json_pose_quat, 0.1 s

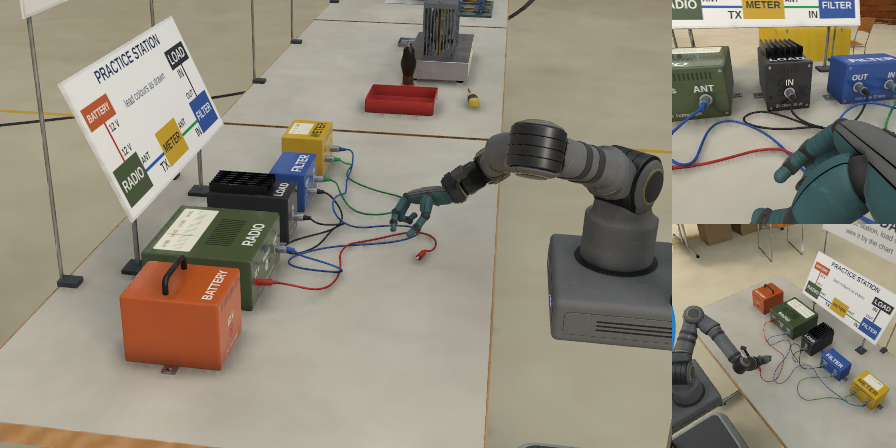R 461 -42 62, 37 59 -71, 85 -53 0, 15, tips 13 20 104, 13 59 105, 5 37 63. Base. Camera 293 1634 821, 16 -90 -41, -98 -18 1
{"arm": {"position": [0.461, -0.042, 0.062], "rotation": [0.182, -0.810, -0.448, -0.331], "gripper": 0.015, "thumb": [0.013, 0.020, 0.104], "index": [0.013, 0.059, 0.105], "middle": [0.005, 0.037, 0.063]}, "base": [0.000, 0.000, 0.000]}

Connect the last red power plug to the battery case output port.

{"arm": {"position": [0.422, -0.054, 0.044], "rotation": [0.232, -0.756, -0.509, -0.339], "thumb": [0.012, 0.019, 0.104], "index": [0.013, 0.058, 0.105], "middle": [0.006, 0.037, 0.062]}}
